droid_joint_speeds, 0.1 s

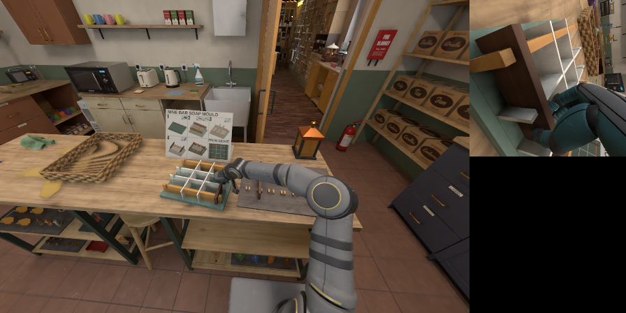R joints 19 47 60 95 -56 24 -28, 548 264 63, 46 -13 -88, 17 98 -6, 7, tips 14 30 103, 19 50 103, 4 50 102. Torso joints 522. Base. Head 5 39. Camera 25 166 645, 78 6 -63, 8 -100 0

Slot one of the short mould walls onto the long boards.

[-0.01, 0.00, -0.03, 0.01, -0.01, -0.03, 0.02, 1.00, 0.000, 0.000, 0.000, 0.000, 0.000, 0.000, 0.000, 0.000, 0.000, 0.000, 0.000, 0.000, 0.00, 0.00, 0.00]
